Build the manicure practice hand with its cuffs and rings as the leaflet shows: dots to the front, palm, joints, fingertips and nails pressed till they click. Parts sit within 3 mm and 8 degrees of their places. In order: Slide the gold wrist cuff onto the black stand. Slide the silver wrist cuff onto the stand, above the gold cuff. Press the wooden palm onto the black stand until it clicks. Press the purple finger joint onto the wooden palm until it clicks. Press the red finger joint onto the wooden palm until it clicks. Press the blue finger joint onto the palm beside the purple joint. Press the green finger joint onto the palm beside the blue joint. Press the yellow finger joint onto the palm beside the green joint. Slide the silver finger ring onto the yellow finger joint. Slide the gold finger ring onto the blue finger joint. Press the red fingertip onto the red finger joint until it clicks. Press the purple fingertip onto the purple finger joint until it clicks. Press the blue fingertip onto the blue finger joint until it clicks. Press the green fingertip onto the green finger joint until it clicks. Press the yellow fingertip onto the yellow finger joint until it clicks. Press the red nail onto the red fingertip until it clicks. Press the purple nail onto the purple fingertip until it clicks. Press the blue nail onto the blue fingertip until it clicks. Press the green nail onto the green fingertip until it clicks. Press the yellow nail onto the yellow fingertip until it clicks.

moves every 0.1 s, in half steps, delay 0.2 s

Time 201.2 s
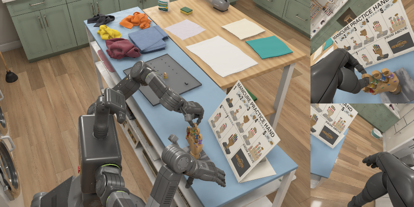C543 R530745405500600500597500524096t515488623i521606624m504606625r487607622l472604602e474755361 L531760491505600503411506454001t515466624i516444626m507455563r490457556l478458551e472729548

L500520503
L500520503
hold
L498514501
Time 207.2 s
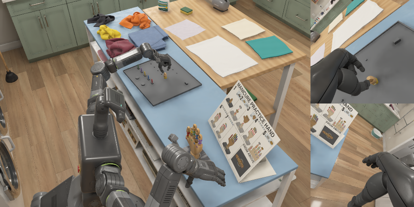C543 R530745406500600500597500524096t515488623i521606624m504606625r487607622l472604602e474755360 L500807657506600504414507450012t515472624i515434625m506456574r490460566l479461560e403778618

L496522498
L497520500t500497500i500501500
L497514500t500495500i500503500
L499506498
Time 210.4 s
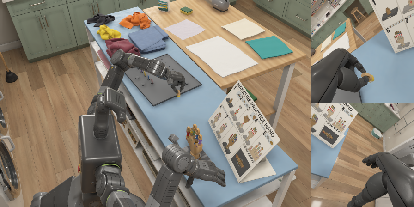C543 R530745406500600500597500524096t515488623i521606624m504606625r487607622l472604602e474755360 L517772560506600504412507453000t515463624i516441625m507455563r490457556l478458550e443748604

L518466393
L518466393500502500500e556452422
L515466395e548454418
L515464392e547460411
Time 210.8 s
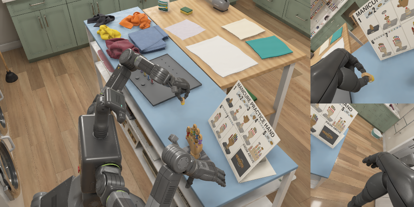C543 R530745405500600500597500524096t515488623i521606624m504606625r487607622l472604602e474755360 L521765537505600504412507454000t515463624i516441625m507455563r490457556l478458550e456738589

L517468394498502501500e540464408
L518468395e535468405
L517474394499502498500t502490497
L515482398
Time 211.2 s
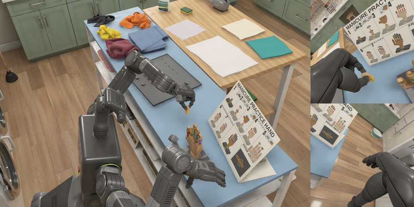C543 R530745405500600500597500524096t515488623i521606624m504606625r487607622l472604602e474755360 L525758514504600504411506454000t515463624i516441625m507455563r490457556l478458550e465730570

L510500421
L507514447
L502514476
L499504496
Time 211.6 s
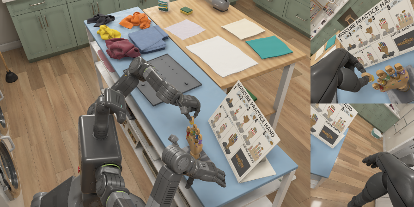C543 R530745405500600500597500524096t515488623i521606624m504606625r487607622l472604602e474755361 L528758496505600504411506455000t516463624i516441625m507455563r490457556l478458550e470729554

hold
hold
hold
hold
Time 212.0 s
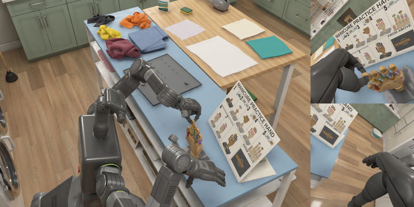C543 R530745406500600500597500524096t515488623i521606624m504606625r487607622l472604602e474755361 L528759495505600503411506455000t516463624i516441625m507455563r490457556l478458550e471729553

L497498502
L496500505
hold
L497498502
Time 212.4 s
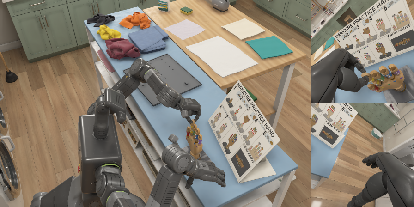C543 R530745405500600500597500524096t515488623i521606624m504606625r487607622l472604602e474755360 L528759496505600503411506455000t516463624i516441625m507455563r490457556l478458550e471729554

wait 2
L496500501500502500500
L493504500500504500500
L494506502
L497506502
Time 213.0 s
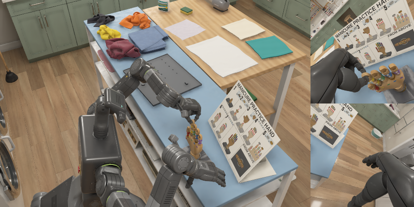C543 R530745405500600500597500524096t515488623i521606624m504606625r487607622l472604602e474755360 L528759496505600503411506456000t516463624i516441625m507455563r490457556l478458550e471730554

L498508501
L498510501
L497510502
L497512502
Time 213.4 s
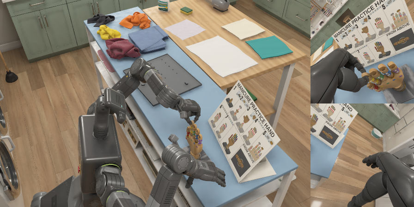C543 R530745405500600500597500524096t515488623i521606624m504606625r487607622l472604602e474755360 L528761495505600503410506457000t516463624i516441625m507455563r490457556l478458550e471730555

L498516501e500500500
L500518503
L500520503
L500520503
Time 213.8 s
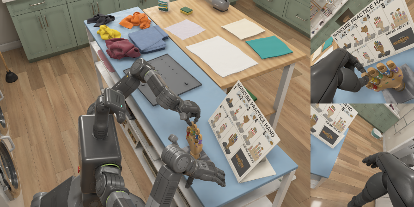C543 R530745405500600500597500524096t515488623i521606624m504606625r487607622l472604602e474755360 L528763495506600503410507457000t516462624i516441625m507455563r490457556l478458550e471730555

L500516503
hold
Lt502492498
hold
L500512503
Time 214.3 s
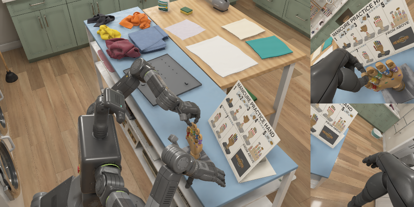C543 R530745405500600500597500524096t515488623i521606624m504606625r487607622l472604602e474755360 L528764496506600503410507457000t516462624i516441625m507455563r490457556l478458550e472731556

L498508501
L498504501t502494498i501508497
L497500502t500498499i500503499
L496498501t500501500i500499500
Li500498500
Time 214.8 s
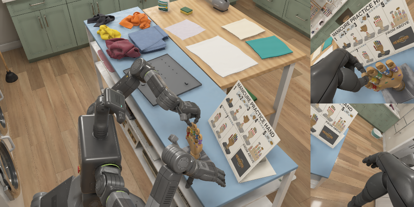C543 R530745405500600500597500524096t515488623i521606624m504606625r487607622l472604602e474755361 L528764496505600503410506457000t516463624i516441625m507455563r490457556l478458550e472731555

Lt500501500i500498500
Lt500502500i500498500
L497494502t500504500i500497500
L497476502
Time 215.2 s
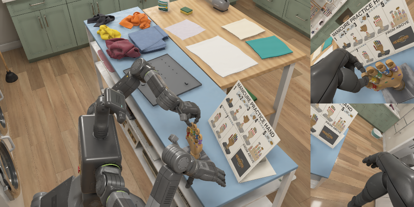C543 R530745405500600500597500524096t515488623i521606624m504606625r487607622l472604602e474755361 L528764495505600503410506457003t515464624i516438625m507455563r490457556l478458550e471730555

L496456508i499501500m500501511r500503510l501503509
L485458539t500498500i499501500
L473474574t500493499i500505499m500501506r500501506l500501505e462484559
L466496600499498498500t499500500i500502500m500500503r500500503l500500502e448486583
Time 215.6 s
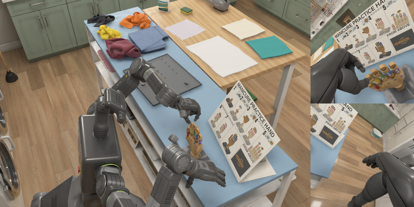C543 R530745405500600500597500524096t515488623i521606624m504606625r487607622l472604602e474755360 L527757498505600504410506457005t515467624i516437625m507456572r490460564l479461558e469729557

L462514605t500499500i500502500m500500501r500500501e451502591
L463526602500498500500t500504501i500499501e458520590
L464528601t500499500i500501500e459528587
L466530600501498502500t500502500i500500501e455534585
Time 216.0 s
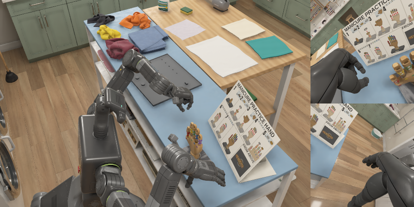C543 R530745406500600500597500524096t515488623i521606624m504606625r487607622l472604602e474755361 L520760519506600503411507456002t515465624i516439625m507457574r490460566l479461559e459729576

L464528601502498499500e448538583
L463530602e444544578
L463530602500498500500i500500499e439548575
L464530604e435552570
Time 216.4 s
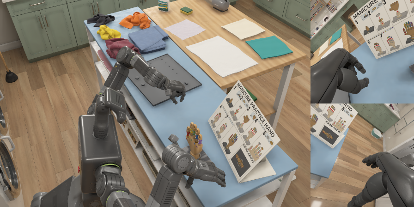C543 R530745405500600500597500524096t515488623i521606624m504606625r487607622l472604602e474755360 L512766540507600504411508455004t515467624i516439626m507456574r490460566l479461559e448737594

L464528601501498502500e430552564
L464528601
L464530604500498500500
L464530601500498500500
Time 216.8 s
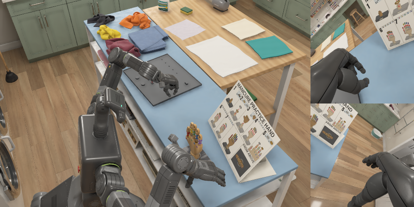C543 R530745405500600500597500524096t515488623i521606624m504606625r487607622l472604602e474755360 L505773562506600504412507454004t515467624i516439625m507456574r490460566l479461559e433749608

L464530601502498499500
L464530601502498499500
L465528598500498500500
L463528599500496500500
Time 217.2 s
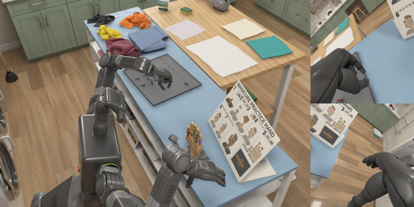C543 R530745406500600500597500524096t515488623i521606624m504606625r487607622l472604602e474755360 L498779583507600504412508453004t515467624i516439625m507456574r490460566l479461559e416763616

L464528601
L464528601
L464530601502498499500
L464530601
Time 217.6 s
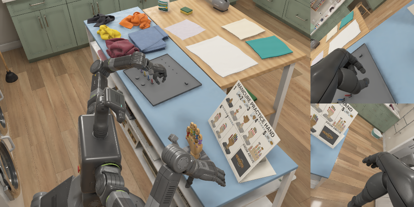C543 R530745406500600500597500524096t515488623i521606624m504606625r487607622l472604602e474755360 L491786604507600504413508451004t515467624i516439625m507456574r490460566l479461559e401776618

L465530598
L465532598500498500500
L468536596e460532488
L470546592502496499500e466532486
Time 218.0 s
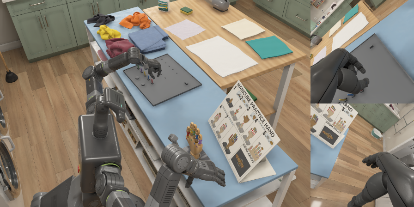C543 R530745406500600500597500524096t515488623i521606624m504606625r487607622l472604602e474755360 L483793626507600504414508450004t515467624i516439625m507456574r490460566l479461559e389784616

L471554580e467528487
L480554556e470522488
L486554531
L496532511
